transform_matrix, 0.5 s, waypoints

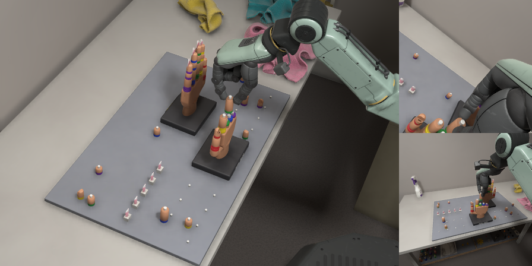R 519 -9 214, 0 0 -100, 96 -27 0, 4, tips 19 40 148, 21 71 150, 8 54 76, -14 51 67. Base. Camera 523 1120 1154, 3 -73 -69, -98 -14 10
matrix: 0.268 0.964 -0.004 0.519 0.963 -0.268 -0.003 -0.009 -0.004 -0.003 -1.000 0.214; gripper: 0.004; thumb: 0.019 0.040 0.148; index: 0.021 0.071 0.150; middle: 0.008 0.054 0.076; ring: -0.014 0.051 0.067
base: 0.000 0.000 0.000

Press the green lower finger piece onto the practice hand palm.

matrix: 0.262 0.965 0.029 0.520 0.965 -0.263 0.015 -0.010 0.022 0.024 -0.999 0.208; gripper: 0.000; thumb: 0.021 0.053 0.145; index: 0.023 0.058 0.146; ring: -0.013 0.051 0.068
